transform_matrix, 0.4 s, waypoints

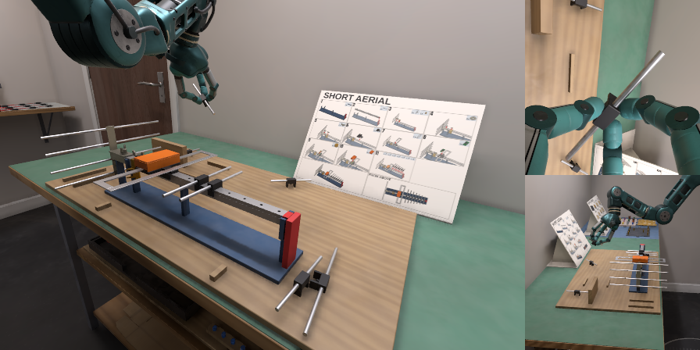R 588 190 241, 60 19 -78, 78 -38 50, 14, tips 0 -18 153, 14 8 151, -11 6 151. Base. Camera 65 -361 315, 77 51 -38, 56 -82 5
matrix: 0.201 0.776 0.598 0.588 0.905 -0.381 0.191 0.190 0.376 0.503 -0.778 0.241; gripper: 0.014; thumb: 0.000 -0.018 0.153; index: 0.014 0.008 0.151; middle: -0.011 0.006 0.151
base: 0.000 0.000 0.000

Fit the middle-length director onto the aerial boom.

matrix: -0.186 0.657 0.731 0.616 0.982 0.111 0.151 0.128 0.018 0.746 -0.666 0.251; gripper: 0.000; thumb: 0.000 -0.006 0.147; index: 0.009 -0.002 0.147; middle: -0.010 0.000 0.149
